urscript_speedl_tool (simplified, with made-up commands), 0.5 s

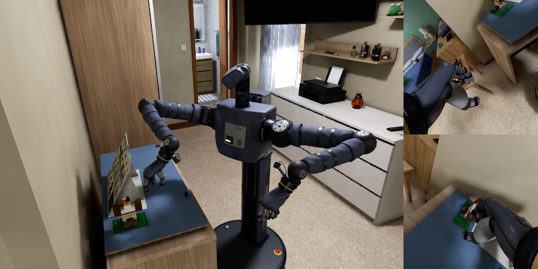R -248 723 1056, -1 100 0, -89 -1 -46, 23, tips 15 20 124, 15 73 125, 6 44 74, -10 40 66, -22 39 59. L 228 746 867, 0 100 0, 93 0 35, 43, tips 15 -18 125, 24 -75 125, 6 -76 125, -10 -40 66, -22 -39 60. Base. Camera 1681, -2 40 92, 100 5 0

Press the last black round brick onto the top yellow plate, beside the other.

right: speedl(in_tool([-0.010, -0.139, 0.018, 0.01, 0.01, -1.63]), a=5)
right: rq_move(195)
right: set_thumb([0.000, 0.000, 0.000])
right: set_index([0.000, 0.000, 0.000])
right: set_middle([0.000, 0.000, 0.000])
right: set_ring([0.000, 0.000, 0.000])
right: set_little([0.000, 0.000, 0.000])
left: speedl(in_tool([0.000, 0.000, 0.000, 0.00, 0.00, 0.00]), a=5)
left: rq_move(142)
left: set_thumb([0.000, 0.000, 0.000])
left: set_index([0.000, 0.000, 0.000])
left: set_middle([0.000, 0.000, 0.000])
left: set_ring([0.000, 0.000, 0.000])
left: set_little([0.000, 0.000, 0.000])
set_base([0.000, 0.000, 0.000])
